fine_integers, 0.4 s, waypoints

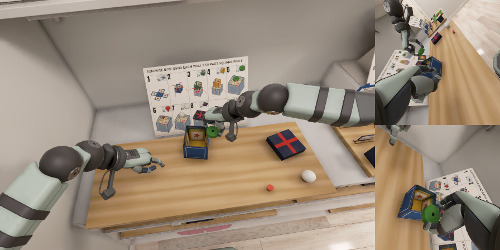R 546 26 173, 0 -1 -100, 70 71 0, 26, tips 13 11 104, 12 63 105, 5 37 53, -9 36 47. L 431 259 163, 0 0 -100, -42 91 0, 0, tips 28 -66 79, 24 -92 102, 4 -33 53, -8 -32 49. Base. Camera 165 133 715, 61 -4 -79, -12 -99 -5
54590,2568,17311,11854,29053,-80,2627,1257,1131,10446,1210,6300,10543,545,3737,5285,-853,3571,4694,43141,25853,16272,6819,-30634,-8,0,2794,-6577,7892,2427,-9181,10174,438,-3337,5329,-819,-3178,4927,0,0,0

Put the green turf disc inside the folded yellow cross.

57742,8564,14983,14945,27475,-42,1086,1325,2086,10351,1364,5460,10427,553,3688,5348,-851,3574,4687,43128,25943,16269,6818,-30638,-2,0,2847,-6640,7920,2431,-9183,10172,438,-3339,5320,-845,-3163,4979,3,0,0
